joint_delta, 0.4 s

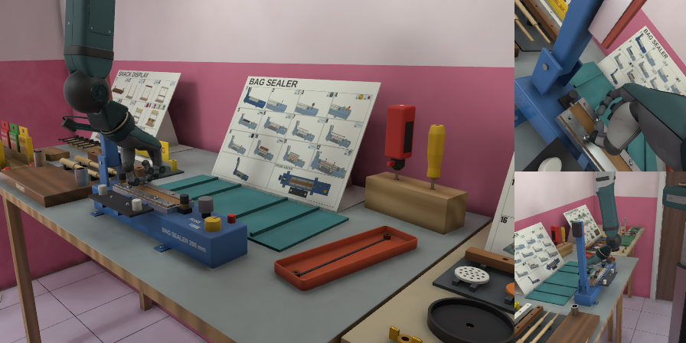R joints 41 82 108 -49 -4, 401 -280 868, 0 -6 -100, 79 -61 4, 3, tips 16 34 105, 22 60 107, 7 44 70. Torso joints 934. Base. Camera -499 -459 1138, 96 -5 -26, -6 -100 -1

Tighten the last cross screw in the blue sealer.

R500500500500500497t498508499i502490498m500500500
